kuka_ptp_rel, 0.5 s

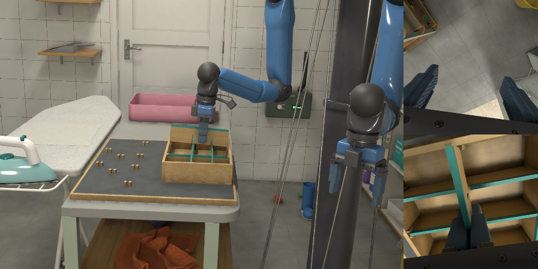R joints 14 -13 124 -2 -108 34, 344 -291 106, 4 -4 -100, 75 66 0, 9. L joints 15 14 101 0 -115 -15, 493 324 148, 0 0 -100, 0 100 0, 94. Torso joints 809. Base. Camera 1490 741 585, -71 -64 -29, -68 73 4

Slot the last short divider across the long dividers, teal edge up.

R: PTP_REL {A1 1.22, A2 0.57, A3 -3.86, A4 1.73, A5 0.97, A6 -0.61}
R: GRIP(0.0)
L: PTP_REL {A1 0.06, A2 -0.03, A3 0.07, A4 0.03, A5 -0.02, A6 -0.05}
